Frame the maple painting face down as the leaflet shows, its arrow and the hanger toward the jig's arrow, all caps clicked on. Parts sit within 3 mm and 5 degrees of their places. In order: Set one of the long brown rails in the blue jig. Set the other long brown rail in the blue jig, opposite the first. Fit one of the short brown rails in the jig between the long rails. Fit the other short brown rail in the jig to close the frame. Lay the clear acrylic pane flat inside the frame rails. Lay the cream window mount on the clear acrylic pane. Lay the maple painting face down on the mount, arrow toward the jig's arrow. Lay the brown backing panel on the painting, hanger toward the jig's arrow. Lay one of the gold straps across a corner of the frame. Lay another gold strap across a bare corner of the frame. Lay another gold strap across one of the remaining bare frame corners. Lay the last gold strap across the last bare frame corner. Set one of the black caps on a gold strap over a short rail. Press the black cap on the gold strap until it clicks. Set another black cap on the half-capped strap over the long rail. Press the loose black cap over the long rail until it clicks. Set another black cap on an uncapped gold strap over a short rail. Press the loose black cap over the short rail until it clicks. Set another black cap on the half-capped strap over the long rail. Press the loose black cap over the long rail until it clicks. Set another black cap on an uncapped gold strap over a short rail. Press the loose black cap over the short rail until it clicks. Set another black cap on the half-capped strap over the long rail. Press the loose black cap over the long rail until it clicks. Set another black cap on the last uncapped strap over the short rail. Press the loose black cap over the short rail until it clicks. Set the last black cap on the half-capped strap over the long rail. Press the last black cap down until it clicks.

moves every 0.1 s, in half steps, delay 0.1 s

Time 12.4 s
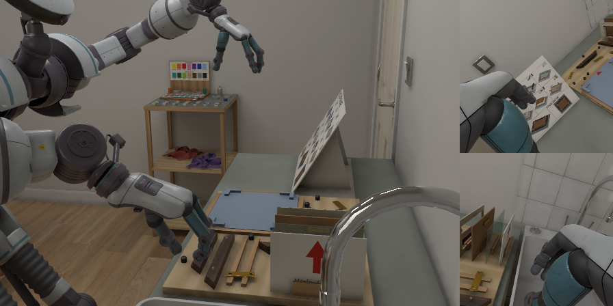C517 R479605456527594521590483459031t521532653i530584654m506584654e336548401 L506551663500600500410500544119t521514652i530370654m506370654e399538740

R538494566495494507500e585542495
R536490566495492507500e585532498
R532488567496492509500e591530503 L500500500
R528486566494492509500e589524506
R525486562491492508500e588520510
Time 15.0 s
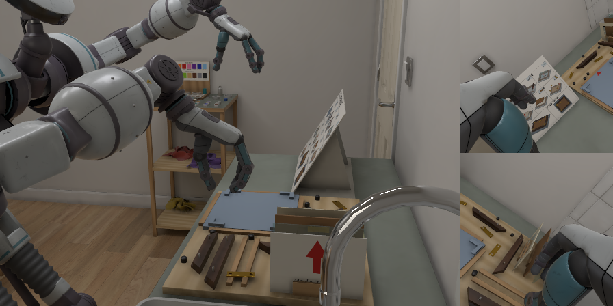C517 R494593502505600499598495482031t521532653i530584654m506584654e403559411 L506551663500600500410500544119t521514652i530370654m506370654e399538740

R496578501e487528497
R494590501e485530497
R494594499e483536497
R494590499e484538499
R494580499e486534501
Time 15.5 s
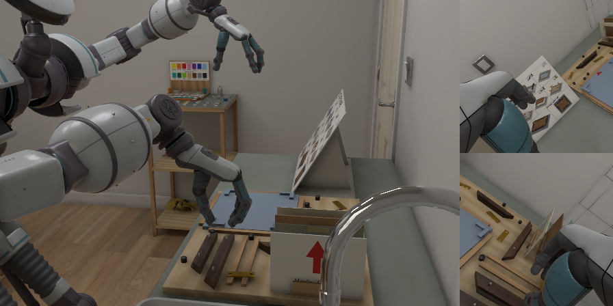C517 R493614502505600499598495482031t521532653i530584654m506584654e400566410 L506551663500600500410500544119t521514652i530370654m506370654e399539740

R496560501e492522502
R498544500e494518501
R500522500
hold
hold
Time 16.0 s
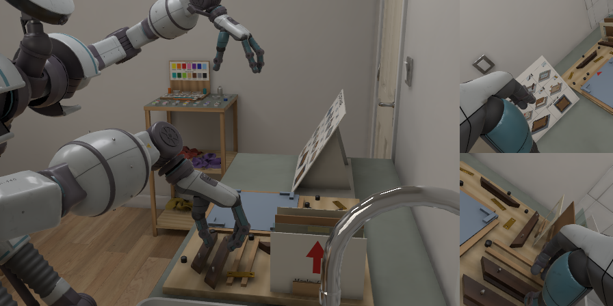C517 R492626502505600499598495482031t521532653i530584654m506584654e398572411 L506551663500600500410500544119t521514652i530370654m506370654e399538740

hold
R500516500
R500532500500502498500
R502534500
R506522499
R510516498
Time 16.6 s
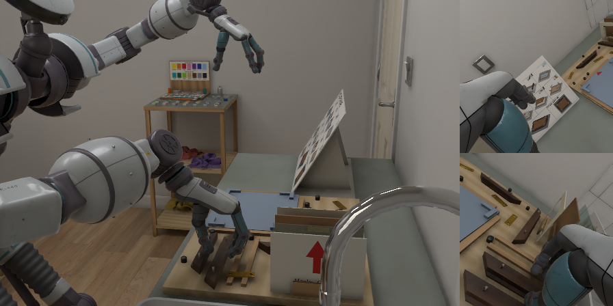C517 R492630502506600499598494481031t521533653i530584654m506584654e398575411 L506551663500600500410500544119t521514652i530370654m506370654e399538740

R512512498
R508506498
R504502499
hold
hold
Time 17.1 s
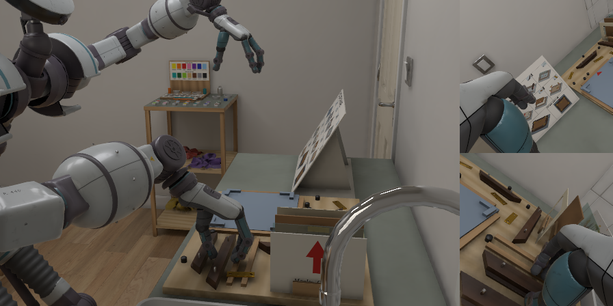C517 R494633502506600499598494481031t521532653i530583654m506584654e398576412 L505551663500600500410500544119t521514652i530370654m506370654e399538740

Rt500504500i500498500m500497500
Rt500506500i500496500m500496500
Rm500496500
Rt500499500i500495500m500496500
Ri500495500m500496500
Ri500495500m500496500
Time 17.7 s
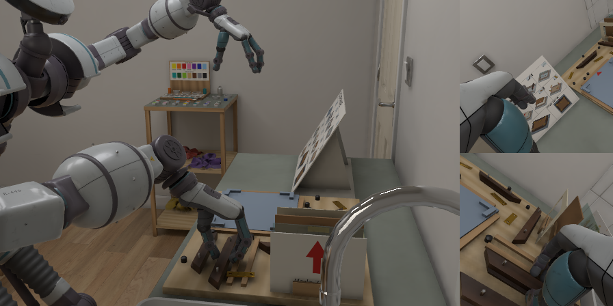C517 R494632502506600499598494481023t521536653i530580655m506579654e398576412 L506551663500600500410500544119t521514652i530370654m506370654e399538740

Ri500494500m500496500
Ri500494500m500495500
Rt500504499i500499499m500501500
Rt501510498i500497498m500500499
Rt501516496i500494497m500498498
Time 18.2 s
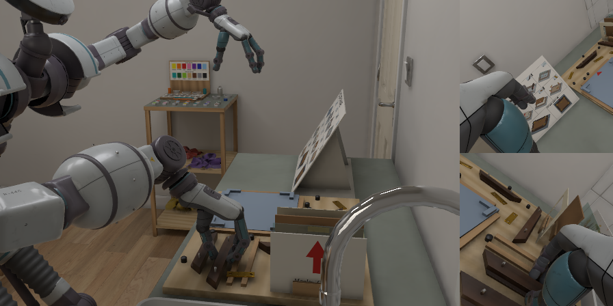C517 R494633502506600499598494481019t521536653i530575654m506576654e398576412 L506551663500600500410500544119t521514652i530370654m506370654e399538740

Rt501515496i500491497
R500488502i500490497m500495498
R503470504
R512454520e528482506
R526450546e557486521
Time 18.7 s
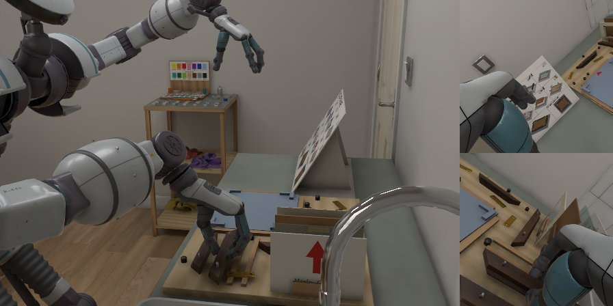C517 R495629502506600499598494481017t521537653i530575654m505575654e399575412 L506551663500600500410500544119t521514652i530370654m506370654e399538740

R541456569e586496541
R550466583500500502500e597504553
R556478591e601508563
R557486594502500500500e598508569
R557492594
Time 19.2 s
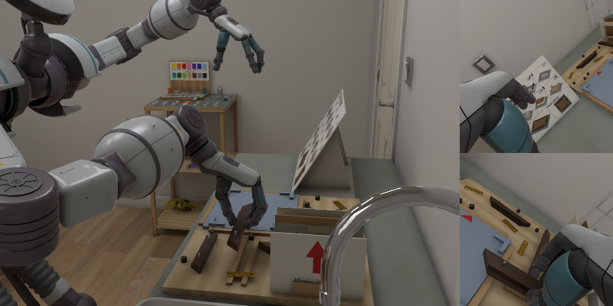C517 R506620521505600500598495481017t521537653i530574654m505575654e419574422 L506551663500600500410500544119t521514652i530370654m506370654e399539740

R557496594
R557500594502498500500e580512577
R557500594e574508579
R556502592e568508580
R554504593502500498500e565508585
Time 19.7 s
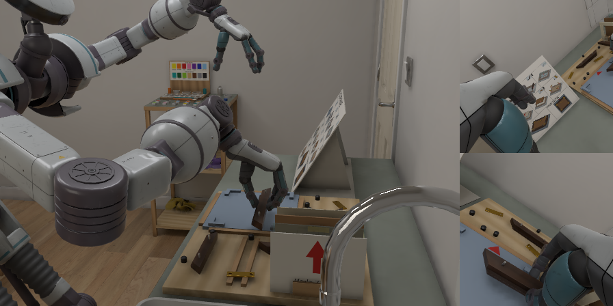C517 R520620545505600501598495482017t521537653i530574654m505575654e441577442 L506551663500600500410500544119t521514652i530370654m506370654e399539740

R551510589e556510580
R548514582502500498500e547510576
R540518565e533510561
R527522543e521512541
R515518523e508512521
